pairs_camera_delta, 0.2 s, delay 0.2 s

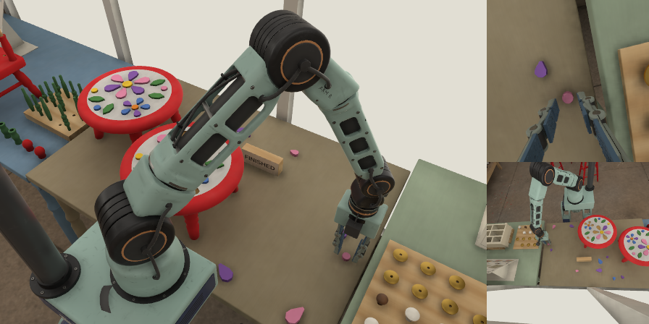R 260 219 993, 1 69 73, 85 37 -36, 35. Base. Camera 917, -1 -69 -73

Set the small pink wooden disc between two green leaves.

position x=+1 y=+5 z=+7 | base forward=+0 left=+0 turn_left=+0.0
